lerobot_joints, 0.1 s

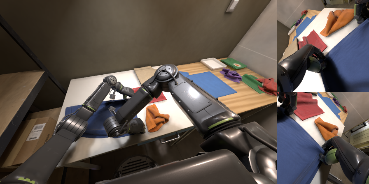R joints 86 -1 -119 109 -98 101 9, 305 -46 816, 0 0 -100, 26 -96 0, 9, tips 17 39 122, 21 62 124, 4 64 125, -13 63 122, -28 64 109. L joints 52 3 -45 58 69 -80 -62, 517 -41 816, -1 0 -100, 13 99 0, 7, tips 16 -40 121, 21 -61 124, 4 -64 124, -13 -62 122, -28 -64 109. Torso joints 416. Base. Head -12 48. Camera 100 -17 1383, 65 -14 -75, -22 -98 0
{"right_j1.pos": 86.1, "right_j2.pos": -1.3, "right_j3.pos": -119.1, "right_j4.pos": 109.5, "right_j5.pos": -98.4, "right_j6.pos": 100.9, "right_j7.pos": 8.9, "right_grip.pos": 10, "right_thumb_x.pos": 16.5, "right_thumb_y.pos": 39.0, "right_thumb_z.pos": 121.6, "right_index_x.pos": 21.0, "right_index_y.pos": 62.1, "right_index_z.pos": 124.2, "right_middle_x.pos": 3.8, "right_middle_y.pos": 64.2, "right_middle_z.pos": 124.5, "right_ring_x.pos": -12.7, "right_ring_y.pos": 62.6, "right_ring_z.pos": 121.8, "right_little_x.pos": -27.5, "right_little_y.pos": 63.7, "right_little_z.pos": 108.7, "left_j1.pos": 52.2, "left_j2.pos": 2.8, "left_j3.pos": -45.4, "left_j4.pos": 58.0, "left_j5.pos": 68.6, "left_j6.pos": -79.9, "left_j7.pos": -62.4, "left_grip.pos": 8, "left_thumb_x.pos": 16.4, "left_thumb_y.pos": -40.2, "left_thumb_z.pos": 121.3, "left_index_x.pos": 20.5, "left_index_y.pos": -61.3, "left_index_z.pos": 124.0, "left_middle_x.pos": 4.0, "left_middle_y.pos": -64.1, "left_middle_z.pos": 124.1, "left_ring_x.pos": -12.6, "left_ring_y.pos": -62.5, "left_ring_z.pos": 121.6, "left_little_x.pos": -28.0, "left_little_y.pos": -64.1, "left_little_z.pos": 109.0, "t1.pos": 415.9, "forward.pos": 0.0, "left.pos": 0.0, "turn_left.pos": 0.0, "pan.pos": -12.4, "tilt.pos": 48.1}

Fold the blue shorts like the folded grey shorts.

{"right_j1.pos": 86.0, "right_j2.pos": -1.3, "right_j3.pos": -119.3, "right_j4.pos": 109.3, "right_j5.pos": -98.5, "right_j6.pos": 100.8, "right_j7.pos": 8.9, "right_grip.pos": 0, "right_thumb_x.pos": 17.5, "right_thumb_y.pos": 56.0, "right_thumb_z.pos": 114.6, "right_index_x.pos": 20.0, "right_index_y.pos": 51.1, "right_index_z.pos": 121.2, "right_middle_x.pos": 4.8, "right_middle_y.pos": 57.2, "right_middle_z.pos": 122.5, "right_ring_x.pos": -12.7, "right_ring_y.pos": 59.9, "right_ring_z.pos": 121.8, "right_little_x.pos": -27.5, "right_little_y.pos": 62.5, "right_little_z.pos": 108.7, "left_j1.pos": 52.2, "left_j2.pos": 2.7, "left_j3.pos": -45.4, "left_j4.pos": 57.8, "left_j5.pos": 68.5, "left_j6.pos": -79.8, "left_j7.pos": -62.5, "left_grip.pos": 0, "left_thumb_x.pos": 17.4, "left_thumb_y.pos": -57.2, "left_thumb_z.pos": 114.3, "left_index_x.pos": 20.5, "left_index_y.pos": -50.3, "left_index_z.pos": 121.0, "left_middle_x.pos": 4.0, "left_middle_y.pos": -57.1, "left_middle_z.pos": 123.1, "left_ring_x.pos": -12.6, "left_ring_y.pos": -59.5, "left_ring_z.pos": 121.6, "left_little_x.pos": -28.0, "left_little_y.pos": -61.1, "left_little_z.pos": 109.0, "t1.pos": 415.8, "forward.pos": 0.0, "left.pos": 0.0, "turn_left.pos": 0.0, "pan.pos": -12.4, "tilt.pos": 48.1}
